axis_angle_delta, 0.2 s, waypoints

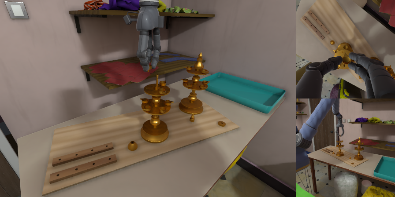R 724 -156 326, 0 0 -100, 58 -81 0, 16, tips 0 -20 177, 15 18 178, -15 18 178. Camera 282 136 478, 73 -48 -49, -55 -84 2

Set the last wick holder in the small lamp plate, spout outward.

position: -0.2 0.2 -0.6; rotation: 0.85 0.53 0.04 0.2; gripper: 0.1; thumb: 0.0 0.6 -0.2; index: 0.0 -0.5 -0.2; middle: 0.0 -0.4 -0.2
